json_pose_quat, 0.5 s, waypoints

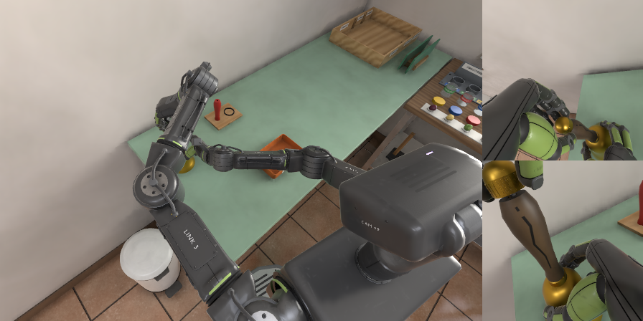R 647 142 61, 39 70 -61, 88 -48 0, 54, tips 15 10 125, 24 76 125, 7 82 125, -10 43 56, -22 41 51. L 644 135 216, 1 0 -100, -66 -75 -1, 25, tips 15 -27 124, 20 -67 126, 3 -68 126, -13 -62 122, -28 -64 109. Base. Camera 56 287 855, 47 -34 -82, -51 -86 7
{"right": {"position": [0.647, 0.142, 0.061], "rotation": [0.225, -0.772, -0.456, -0.383], "gripper": 0.054, "thumb": [0.015, 0.010, 0.125], "index": [0.024, 0.076, 0.125], "middle": [0.007, 0.082, 0.125], "ring": [-0.010, 0.043, 0.056], "little": [-0.022, 0.041, 0.051]}, "left": {"position": [0.644, 0.135, 0.216], "rotation": [0.000, -0.936, 0.351, -0.006], "gripper": 0.025, "thumb": [0.015, -0.027, 0.124], "index": [0.020, -0.067, 0.126], "middle": [0.003, -0.068, 0.126], "ring": [-0.013, -0.062, 0.122], "little": [-0.028, -0.064, 0.109]}, "base": [0.000, 0.000, 0.000]}

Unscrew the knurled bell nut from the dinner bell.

{"right": {"position": [0.647, 0.142, 0.060], "rotation": [0.224, -0.773, -0.455, -0.382], "gripper": 0.039, "thumb": [0.016, 0.031, 0.122], "index": [0.023, 0.067, 0.123], "middle": [0.006, 0.072, 0.124], "ring": [-0.011, 0.042, 0.056], "little": [-0.021, 0.041, 0.052]}, "left": {"position": [0.641, 0.138, 0.215], "rotation": [0.002, -0.691, 0.723, -0.004], "gripper": 0.026, "thumb": [0.015, -0.027, 0.125], "index": [0.021, -0.068, 0.126], "middle": [0.004, -0.068, 0.126], "ring": [-0.013, -0.069, 0.122], "little": [-0.028, -0.071, 0.109]}}
